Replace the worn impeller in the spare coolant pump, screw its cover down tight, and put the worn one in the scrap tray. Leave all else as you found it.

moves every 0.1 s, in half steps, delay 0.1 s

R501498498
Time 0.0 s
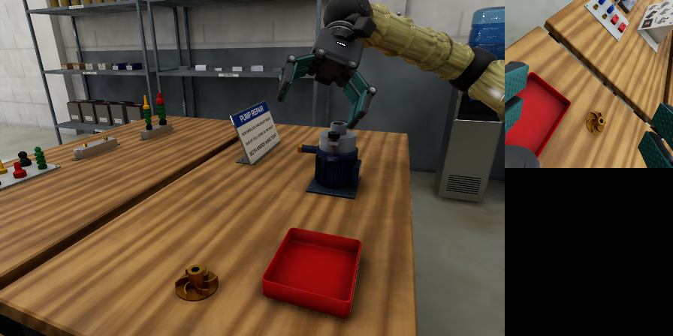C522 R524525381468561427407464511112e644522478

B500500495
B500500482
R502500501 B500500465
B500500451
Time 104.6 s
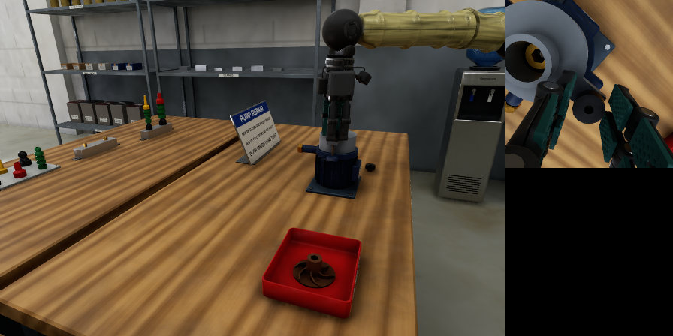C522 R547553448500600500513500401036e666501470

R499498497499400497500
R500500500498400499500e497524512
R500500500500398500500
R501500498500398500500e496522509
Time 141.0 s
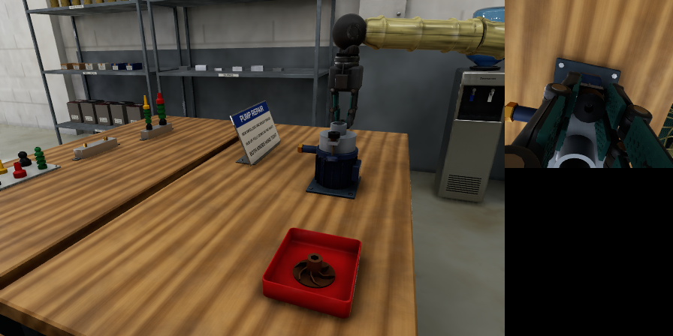C522 R560554478501600500583500445026e680507473

R503498499501602503500e503484493
R503498499501602503500
R503498499501604503504e504482491
R503498499502602501500
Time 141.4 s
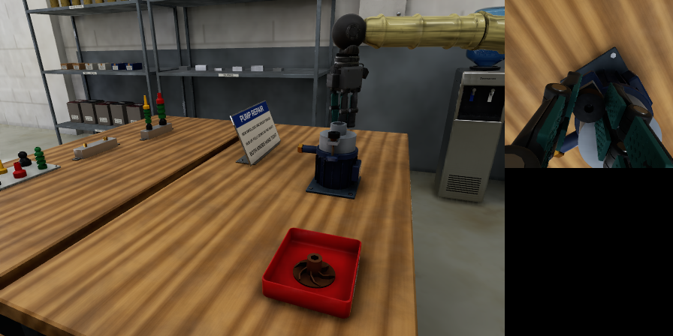C522 R560554478500600499521499402026e680503471

R503498499502602501500e503480488
R503498499502604501500
R503498499502604501500e501476487
R503498499502604501500
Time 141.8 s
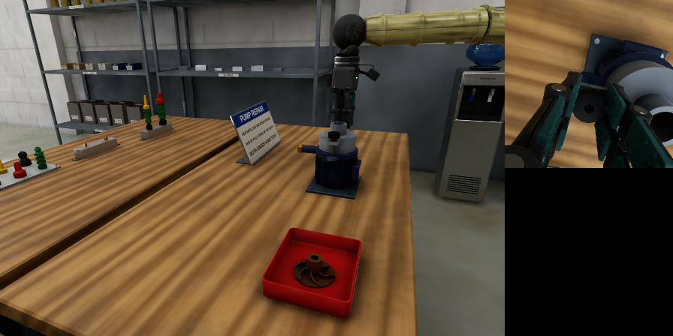C522 R560554478500600499446499416026e680498468

R503498499502606501500e499470482
R503498499502606501500
R503498499502608501500e498468481
R503498499500606500500
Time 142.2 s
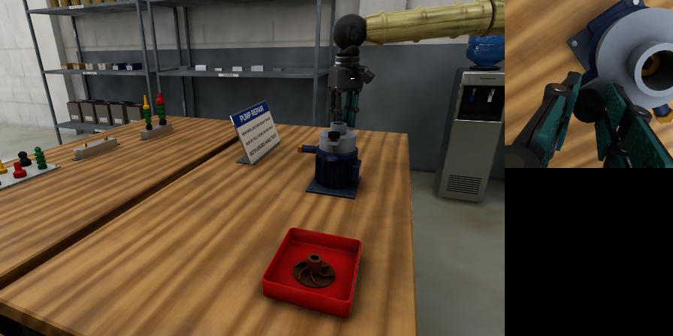C522 R560554478500600500402500480026e680492465

R503498499500608500500e496464476
R503498499502608501500
R503498499502608501500e493460473
R503498499502602501500
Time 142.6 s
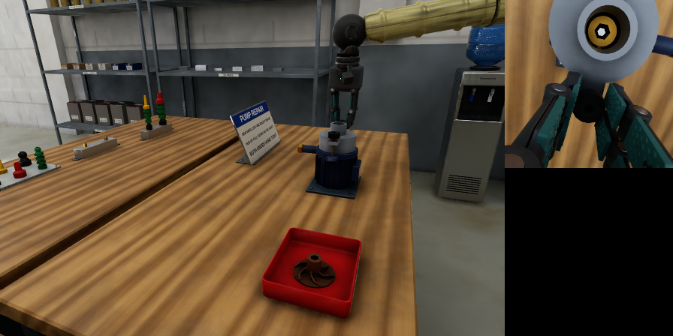C522 R560554478500600500418500557026e679484460

R503498499502584501500e494466475
R503498499502552501510
R503498499502500501500
R503498499502454501500e508518512
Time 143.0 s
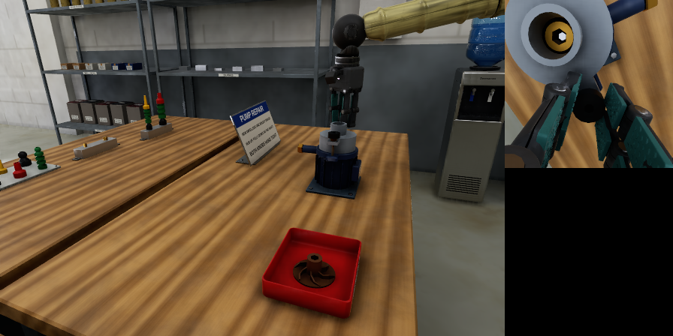C522 R560554478500600500455500589033e677477455

R500500500501420498500e510536527
R500502500501400498500
R498500499500394500500e507538527
R499498497500394500500e505540527
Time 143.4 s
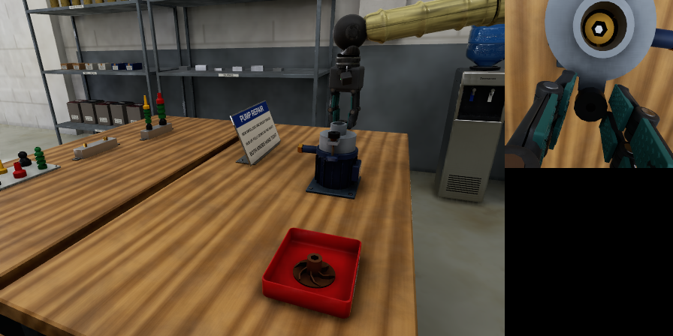C522 R560554478500600500411500545037e679483459

R499500497499394497500
R498500499499396497500e501534522
R499498497501394498500
R501500498500394500500e504534520
